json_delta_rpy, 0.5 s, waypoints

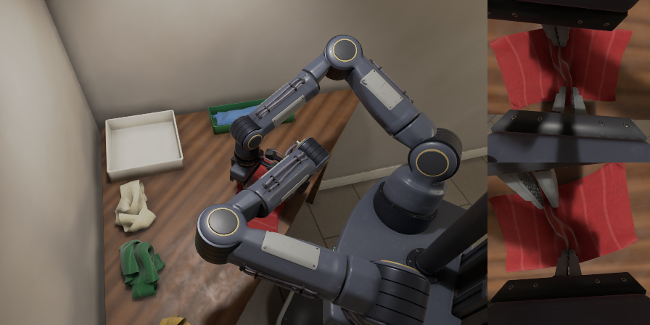R 479 -15 27, -7 0 -100, 3 100 0, 2. L 379 -36 33, 24 -1 -97, -3 -100 0, 12. Base. Camera 223 521 889, 28 -55 -78, -87 -50 4

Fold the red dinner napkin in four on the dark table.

{"right": {"position": {"x": 0.8, "y": -2.9, "z": 36.2}, "rotation": {"roll": 0.0, "pitch": 0.1, "yaw": 4.5}, "grip": 0.03}, "left": {"position": {"x": -0.9, "y": 12.0, "z": 34.0}, "rotation": {"roll": -0.1, "pitch": 0.1, "yaw": 4.2}, "grip": 0.08}, "base": {"forward": -0.1, "left": 0.0, "turn_left": 0.0}}
